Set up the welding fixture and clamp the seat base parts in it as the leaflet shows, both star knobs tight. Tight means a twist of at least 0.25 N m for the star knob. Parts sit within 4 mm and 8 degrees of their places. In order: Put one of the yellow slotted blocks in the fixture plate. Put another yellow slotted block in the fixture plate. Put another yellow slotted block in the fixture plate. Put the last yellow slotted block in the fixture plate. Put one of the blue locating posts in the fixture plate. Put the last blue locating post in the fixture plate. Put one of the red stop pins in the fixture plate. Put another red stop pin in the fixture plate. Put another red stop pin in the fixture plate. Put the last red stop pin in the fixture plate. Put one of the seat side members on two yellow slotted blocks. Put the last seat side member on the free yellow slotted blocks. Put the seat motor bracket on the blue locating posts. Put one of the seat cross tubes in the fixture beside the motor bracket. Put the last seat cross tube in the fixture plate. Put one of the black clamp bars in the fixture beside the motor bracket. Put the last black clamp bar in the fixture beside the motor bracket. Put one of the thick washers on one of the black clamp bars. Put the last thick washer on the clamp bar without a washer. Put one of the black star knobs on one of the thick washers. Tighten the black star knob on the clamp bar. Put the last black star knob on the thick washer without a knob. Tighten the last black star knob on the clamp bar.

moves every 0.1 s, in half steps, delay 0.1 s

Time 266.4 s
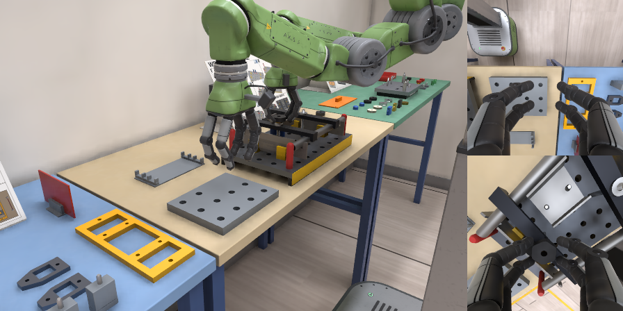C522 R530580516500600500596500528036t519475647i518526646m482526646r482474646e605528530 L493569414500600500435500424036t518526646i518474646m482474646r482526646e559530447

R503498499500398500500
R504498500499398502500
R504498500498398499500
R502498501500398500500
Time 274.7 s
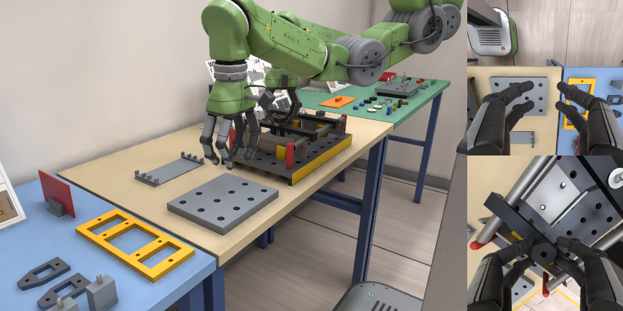C522 R530581516500600500598500519036t519474647i518526647m482526647r482474647e605531530 L493569414500600500435500424036t518526646i518474646m482474646r482526646e559530447

R503498499500398500500
R504500502500398500500
R504498502499398502500
R504498500499398502500
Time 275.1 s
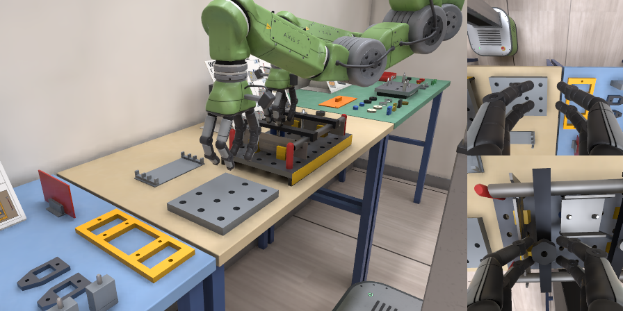C522 R530581516501600500557500582036t519474647i518526647m482526647r482474647e605528530 L493569414500600500435500424036t518526646i518474646m482474646r482526646e559530447

R504498500500398500500
R502500501500398500500
R502498501500398500500
R502498501500404500500
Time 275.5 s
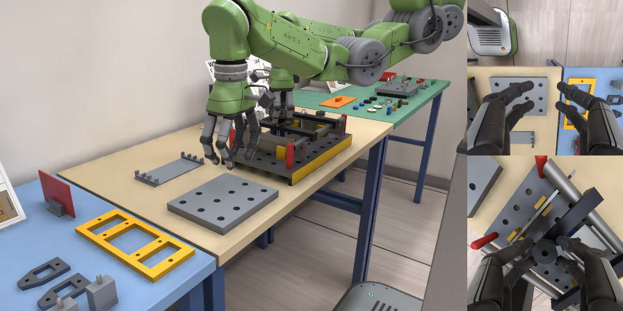C522 R529581516500600500482500598036t519474647i518526647m482526647r482474647e605525530 L493569414500600500435500424036t518526646i518474646m482474646r482526646e559530447

R504498500500438500500
R504498500499476502500
Re498480499
Re496480498
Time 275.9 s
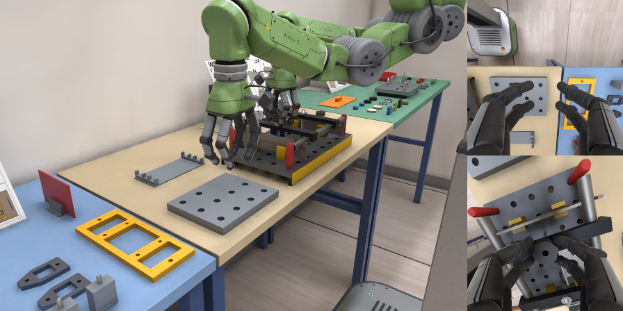C522 R530581516500600500446500584036t519474647i518526647m482526647r482474647e606523530 L493569414500600500435500424036t518526646i518474646m482474646r482526646e559530447

Re496486498
hold
hold
hold
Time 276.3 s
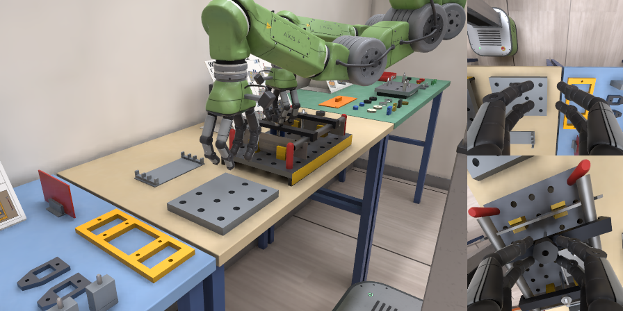C522 R530581516500600500447500585036t519474647i518526647m482526647r482474647e606521530 L493569414500600500435500424036t518526646i518474646m482474646r482526646e560529447

hold
R502500501
hold
R504500502
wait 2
